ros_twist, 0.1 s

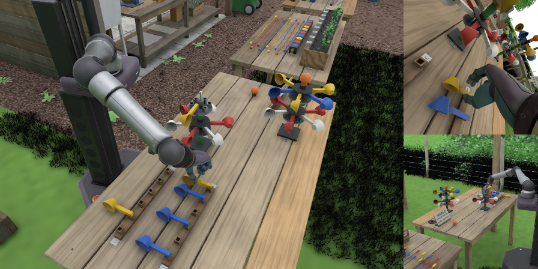R 557 -343 72, 20 -5 -98, 25 97 0, 26, tips 15 26 124, 23 68 125, 7 68 125, -10 40 66, -21 39 59. Base. Camera 695 -961 827, -15 73 -66, 97 22 2

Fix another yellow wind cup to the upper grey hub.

twist: {linear: {x: 0.009, y: 0.003, z: -0.051}, angular: {x: 0.00, y: 0.00, z: 0.00}}
gripper: {position: 0.027}
thumb: {thumb_x: 0.000, thumb_y: 0.000, thumb_z: 0.000}
index: {index_x: 0.000, index_y: 0.000, index_z: 0.000}
middle: {middle_x: 0.000, middle_y: 0.000, middle_z: 0.000}
ring: {ring_x: 0.000, ring_y: 0.000, ring_z: 0.000}
little: {little_x: 0.000, little_y: 0.000, little_z: 0.000}
cmd_vel: {linear: {x: 0.000, y: 0.000}, angular: {z: 0.00}}
